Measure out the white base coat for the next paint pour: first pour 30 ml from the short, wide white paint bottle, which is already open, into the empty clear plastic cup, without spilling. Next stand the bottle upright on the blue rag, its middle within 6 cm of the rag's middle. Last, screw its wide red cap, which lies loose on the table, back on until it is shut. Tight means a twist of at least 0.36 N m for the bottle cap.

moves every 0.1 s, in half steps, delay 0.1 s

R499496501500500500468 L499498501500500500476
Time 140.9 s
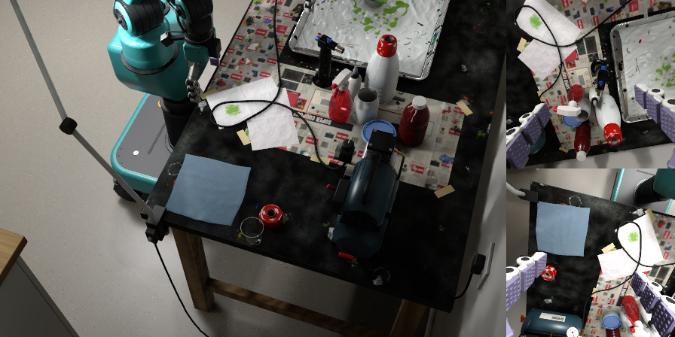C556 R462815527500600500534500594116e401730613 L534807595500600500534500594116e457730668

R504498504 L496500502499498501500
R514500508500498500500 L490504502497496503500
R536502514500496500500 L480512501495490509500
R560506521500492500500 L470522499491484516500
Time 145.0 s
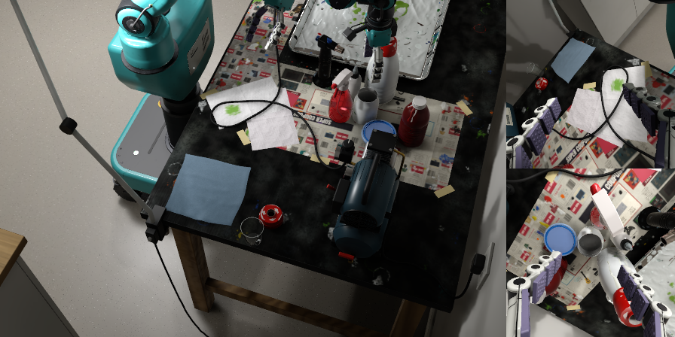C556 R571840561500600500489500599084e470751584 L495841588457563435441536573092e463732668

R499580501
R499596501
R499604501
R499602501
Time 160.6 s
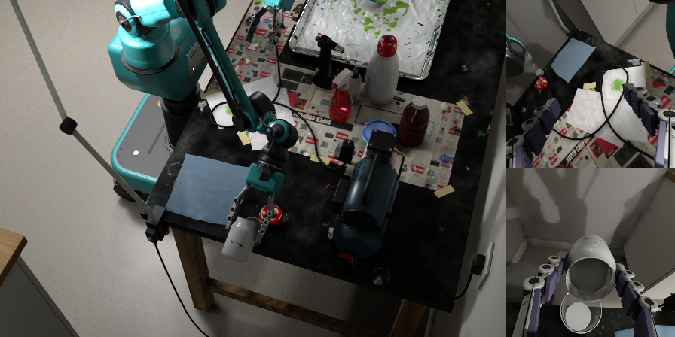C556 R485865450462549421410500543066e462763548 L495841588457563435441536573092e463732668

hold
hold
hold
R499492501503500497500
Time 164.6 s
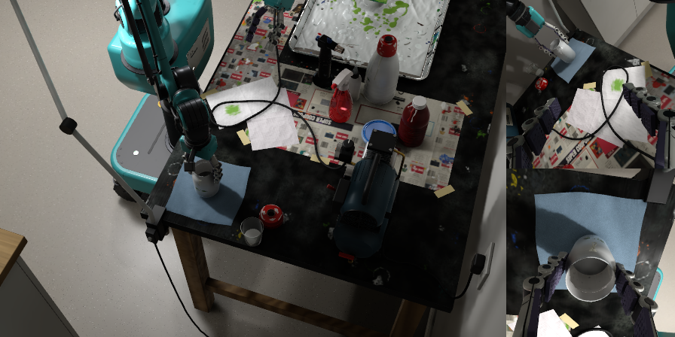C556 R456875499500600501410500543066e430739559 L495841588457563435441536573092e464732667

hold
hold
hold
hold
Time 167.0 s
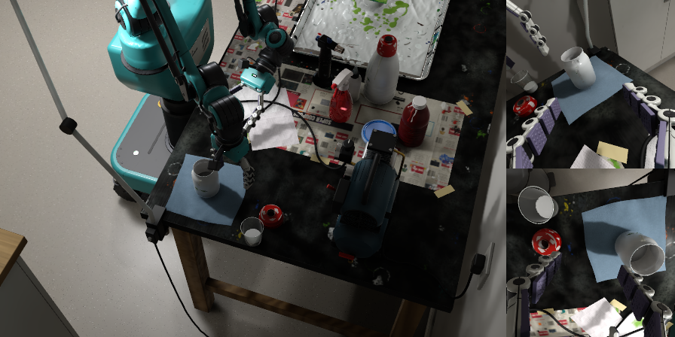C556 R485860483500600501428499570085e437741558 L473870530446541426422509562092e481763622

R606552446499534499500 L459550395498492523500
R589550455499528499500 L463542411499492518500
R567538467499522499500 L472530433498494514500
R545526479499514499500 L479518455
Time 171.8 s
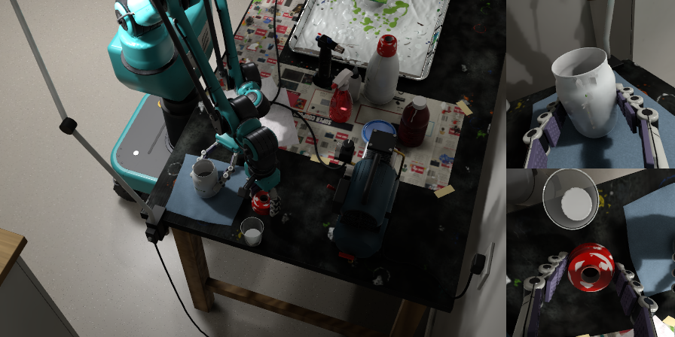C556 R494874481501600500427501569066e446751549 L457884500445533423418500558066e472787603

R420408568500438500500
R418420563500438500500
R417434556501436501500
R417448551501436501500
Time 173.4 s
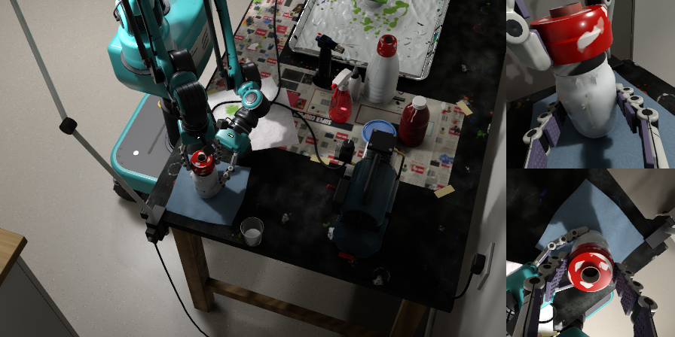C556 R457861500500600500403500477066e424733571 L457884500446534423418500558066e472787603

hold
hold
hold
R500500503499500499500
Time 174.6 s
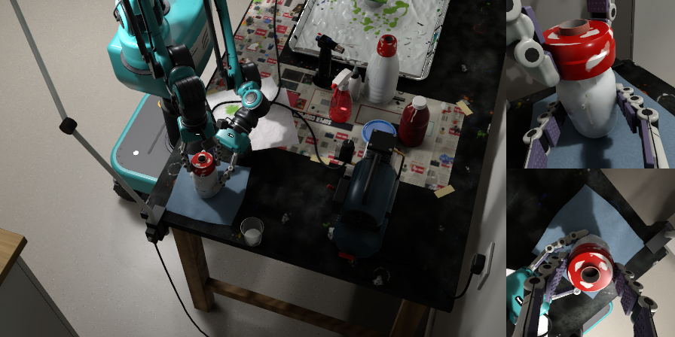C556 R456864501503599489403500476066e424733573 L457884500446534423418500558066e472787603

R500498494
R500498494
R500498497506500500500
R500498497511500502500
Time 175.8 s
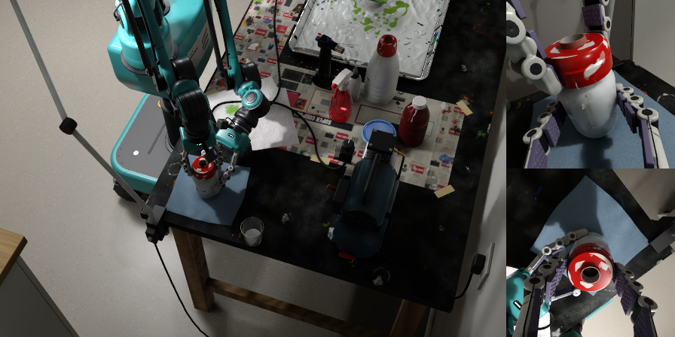C556 R457867499500600501403500476066e427736565 L457884500446534423418500558067e472787603

R499496501 L499496501
hold
hold
hold
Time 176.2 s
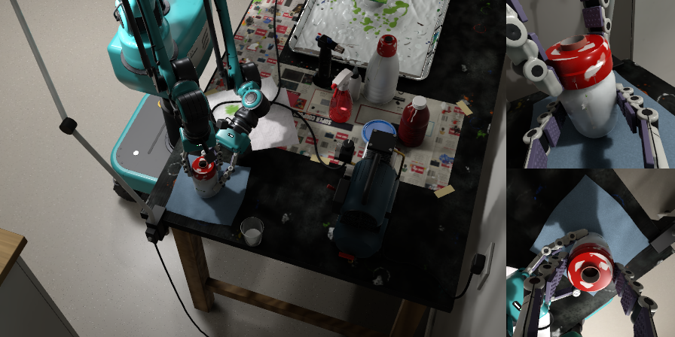C556 R457867499500600501403500476066e427736565 L457884500446534423418500558066e472787603

hold
hold
hold
R500498503500514500500
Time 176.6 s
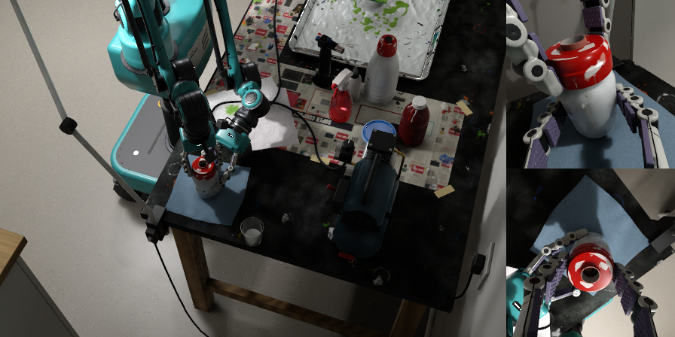C556 R457867499500600501403500476066e427736565 L457884500446534423418500558066e472787603

R500498503500534500500
R500498503500566500500
R500500503500596500500
R500498503500618500500
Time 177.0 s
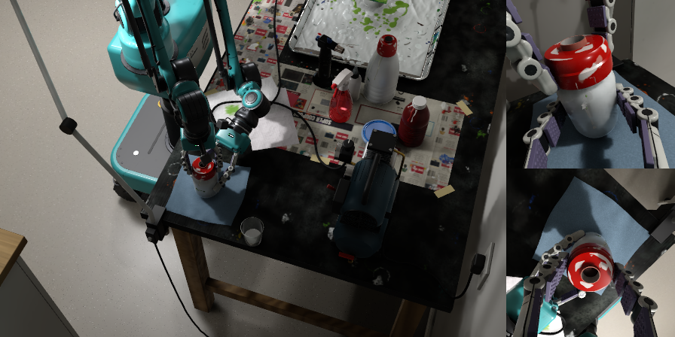C556 R457867499500600501400500504066e427736565 L457884500445534423418500558066e472787603

R500498503499630499500
R500498503499636499500
R500500503499638499500
R501500501499638499500
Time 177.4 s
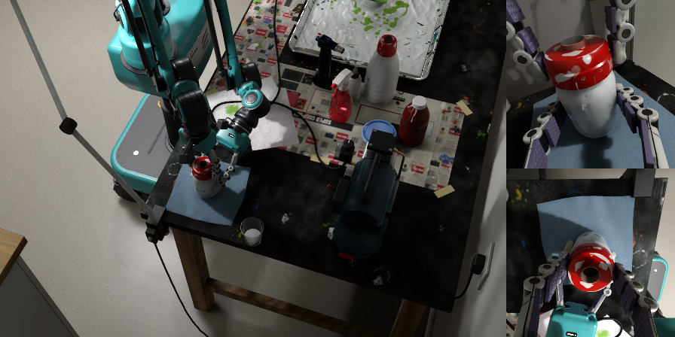C556 R457867499500600500428500569066e427736565 L457884500445533423418500558066e472787603

R500498500499638499500
R500498500499638499500
R500498500499638499500
R500500500499638499500
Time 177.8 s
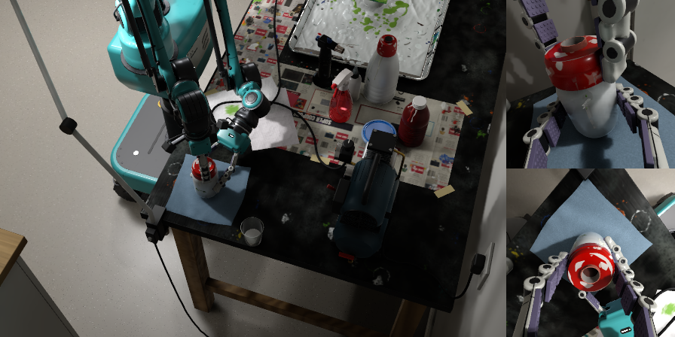C556 R457867499500600500503500600066e427736565 L457884500446533423418500558066e472787603

R501498501499638499500
R501498501499638499500
R500498500499638499500
R500500500497638500500
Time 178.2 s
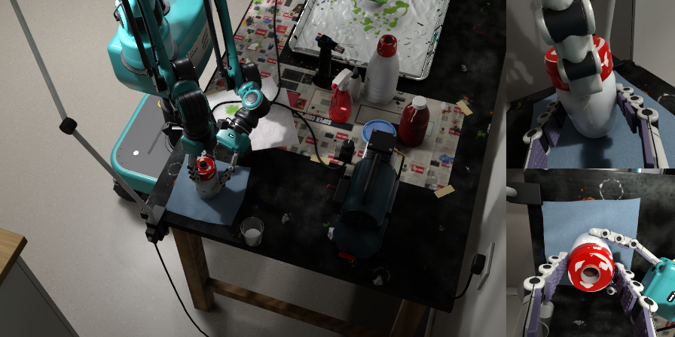C556 R457867499500600500563500577066e427736565 L457884500446534423418499558066e472787603

R500500500497638500500
R500498500497638500500
R500498500497638500500
R500498500497636500500
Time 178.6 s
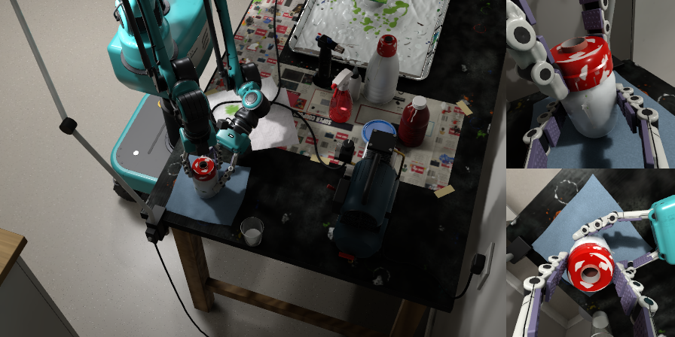C556 R457868499500600500599500514066e427736565 L457884500445533423418499558066e472787603

R500500500497624500500
R500498500497606500500
R499498499500590500500
R499498499500582500500
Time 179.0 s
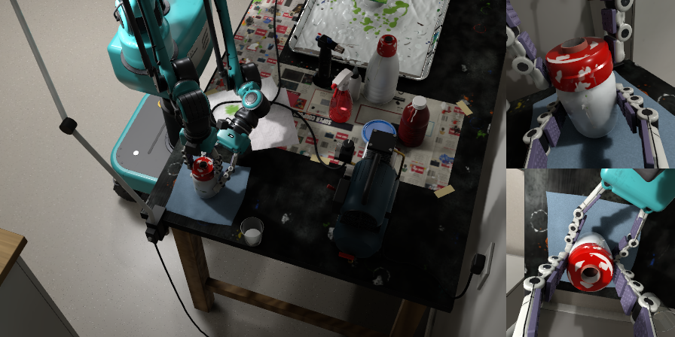C556 R457868499500600500589500454066e427736565 L457884500445534423418499558066e472787603

R497500500500578500500
R499500501499578501500
R499498501499578501500
R499498501499578501500
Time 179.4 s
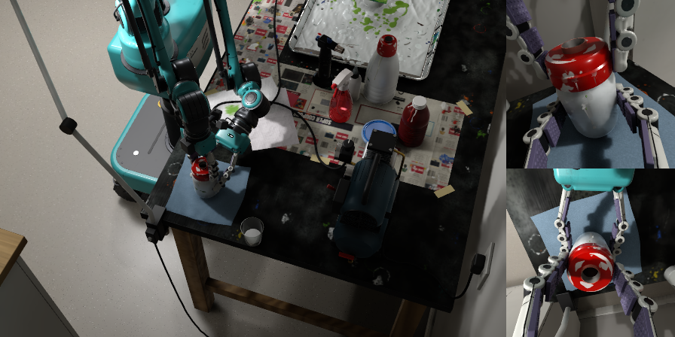C556 R457868499500600500562501421066e427736565 L457884500445534423418499558066e472787603

R500498500499578501500
R500500500499576501500
R499500501500566500500
R499496501500496500500 L499496501500500500500
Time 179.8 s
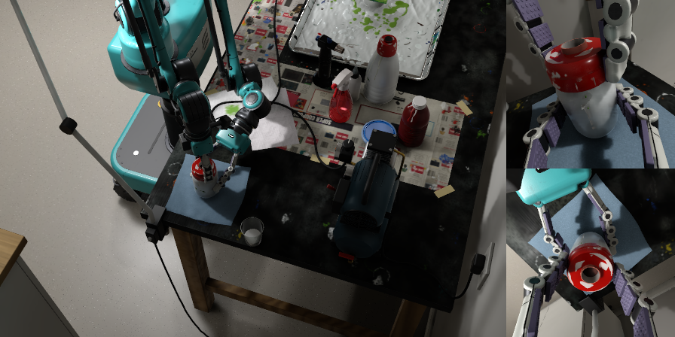C556 R457868499499600501527501404066e427736565 L457884500444534424419500559066e472787603

hold
hold
hold
hold
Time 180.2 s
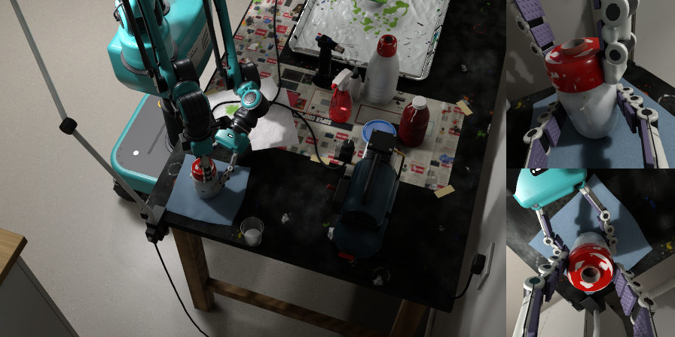C556 R457868499499600501535501406066e427736565 L457884500446534423418499557066e471786603

hold
hold
R499496501500496500524 L500496503500504500534
hold
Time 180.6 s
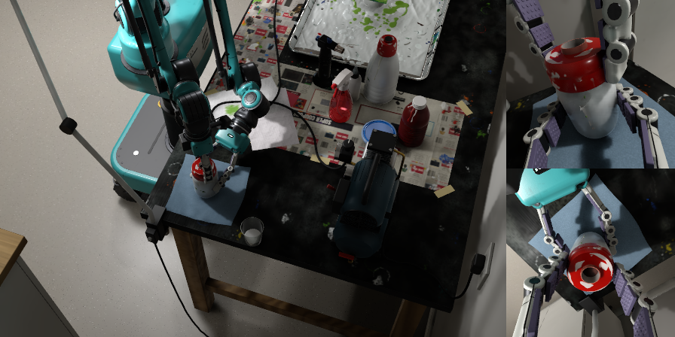C556 R457868499499600501535501406066e427736565 L457884500446534423418499557066e471787603

hold
hold
hold
hold
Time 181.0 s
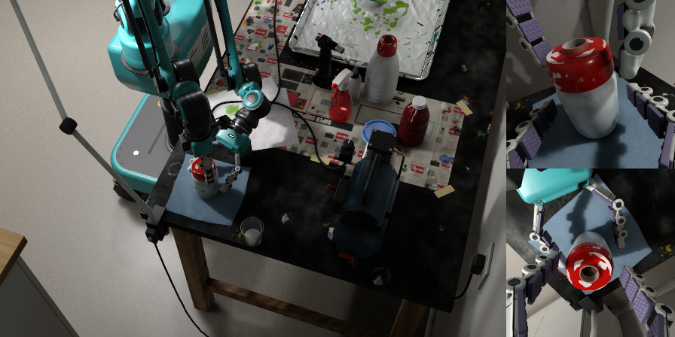C556 R457868499499600501537501407090e427736565 L457884500445534424419499559100e472787603

hold
hold
hold
R499490504 L500494506
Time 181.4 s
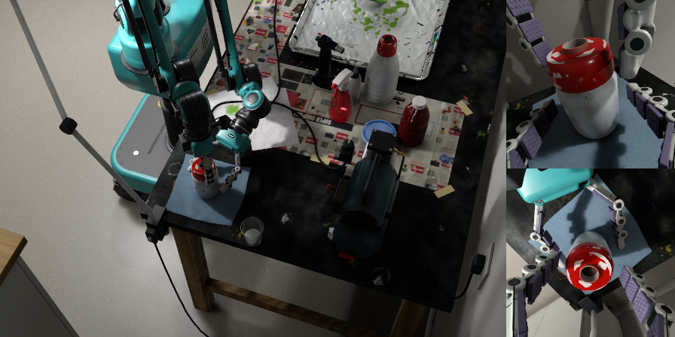C556 R457868499499600501537501407090e427736565 L457884500444534424419499559100e472787603

R499478504 L505490513
R499456504 L513480524
R500430503 L521470536
R500410503 L533456550
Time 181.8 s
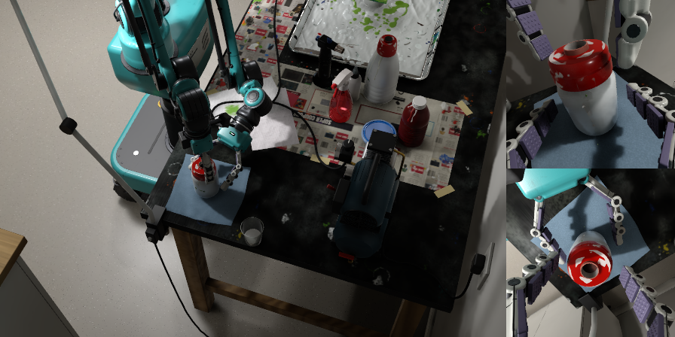C556 R457863499499600501537501407090e426734569 L459882503444534424419499559100e473784605

R500402503 L540446562
R497412503 L543444565
R497432503 L541448561
R497456503 L533458550
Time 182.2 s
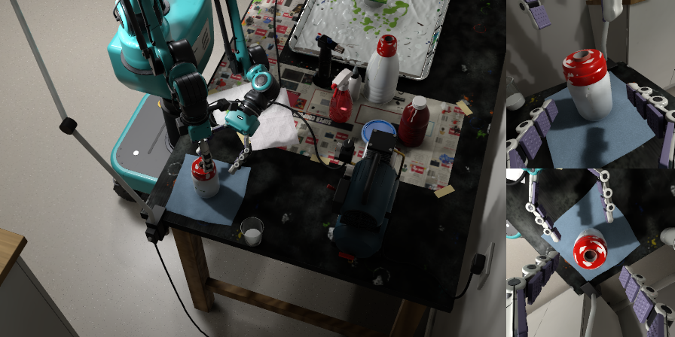C556 R457849500499600501537501407090e421731578 L465874512445534424419499559100e477776611

R499476501 L522470535
L512480522
hold
hold
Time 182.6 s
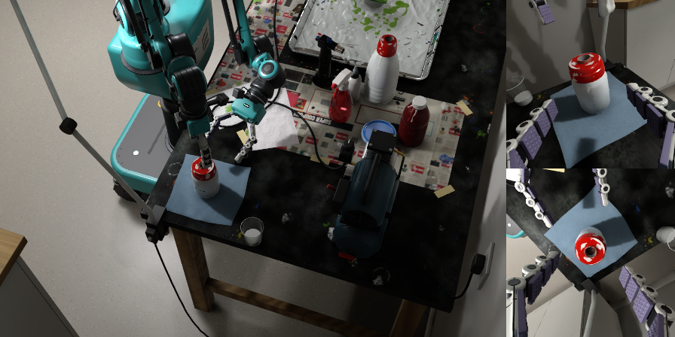C556 R457847499499600501537501407090e420730580 L468871516444534424419499559100e478772614

hold
L500496503
hold
hold
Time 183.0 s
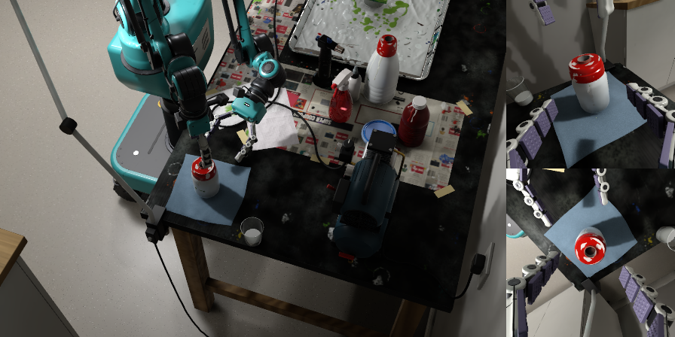C556 R457847499499600501537501407090e420730580 L469870517444534424419499559100e478772614

hold
hold
hold
hold
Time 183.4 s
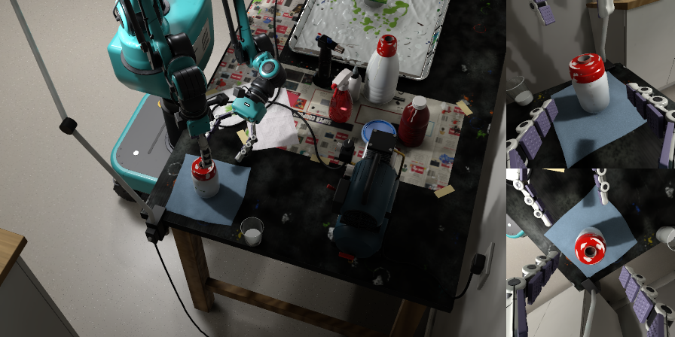C556 R457847499499600501537501407090e420730580 L469870517444534424419499559100e478772614

hold
hold
hold
hold
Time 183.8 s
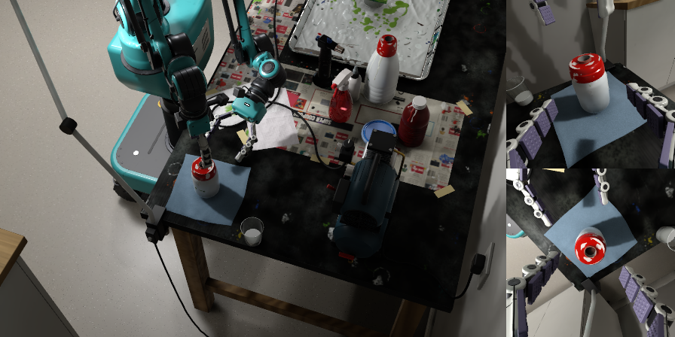C556 R457847499499600501537501407090e420730580 L469870517444534424419499559100e478772614

hold
hold
hold
hold
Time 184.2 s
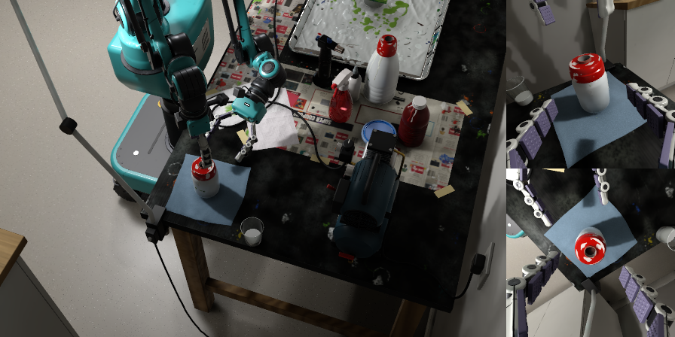C556 R457847499499600501537501407090e420730580 L469870517444534424419499559100e478772614

done
